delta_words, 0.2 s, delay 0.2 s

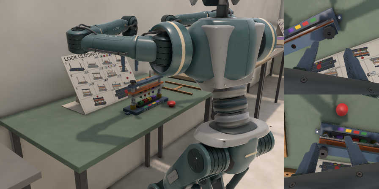R 128 287 1304, 1 100 0, -27 0 -96, 50. L -59 287 1198, 0 100 0, -97 0 -24, 50. Base. Camera 502, 0 33 94, 100 0 0

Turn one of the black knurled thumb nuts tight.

R right 0 L right 0 tipaway 0 B527437597
